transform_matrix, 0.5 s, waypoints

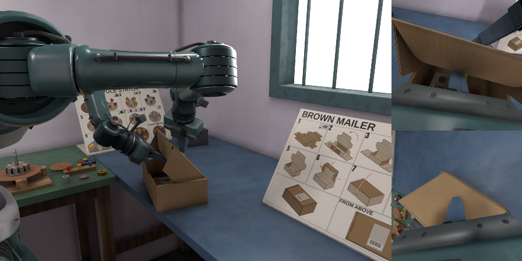R 511 -30 144, 25 39 -89, 39 -88 -28, 0. L 473 9 100, 82 -23 -53, -28 -96 -1, 0. Base. Camera -71 -804 451, 61 75 -25, 77 -64 -2
right matrix: 0.886 0.391 0.248 0.511 0.276 -0.877 0.393 -0.030 0.371 -0.280 -0.885 0.144; gripper: 0.000
left matrix: 0.506 -0.280 0.815 0.473 -0.155 -0.960 -0.234 0.009 0.848 -0.008 -0.530 0.100; gripper: 0.000
base: 0.000 0.000 0.000

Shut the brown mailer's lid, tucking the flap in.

right matrix: 0.887 0.393 0.242 0.512 0.281 -0.876 0.392 -0.030 0.366 -0.279 -0.888 0.144
left matrix: 0.526 -0.338 0.780 0.437 -0.198 -0.941 -0.274 0.022 0.827 -0.010 -0.562 0.102; gripper: 0.039
